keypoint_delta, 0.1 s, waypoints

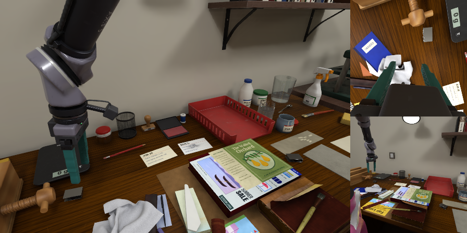R -227 332 351, -9 100 -2, -8 1 100, 54. Camera 1258, 0 48 88, 100 0 0

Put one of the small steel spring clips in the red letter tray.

R477520516497501501499500502
